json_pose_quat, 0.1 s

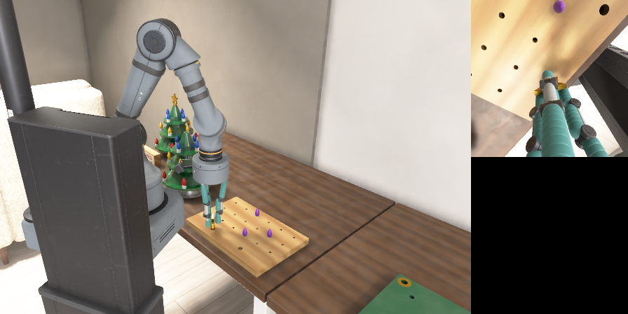R 238 -120 55, 0 0 -100, -61 -80 0, 21. Base. Camera -592 -502 664, 85 32 -41, 36 -93 1
{"arm": {"position": [0.238, -0.120, 0.055], "rotation": [0.000, -0.948, 0.320, 0.000], "gripper": 0.021}, "base": [0.000, 0.000, 0.000]}

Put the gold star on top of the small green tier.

{"arm": {"gripper": 0.010}}
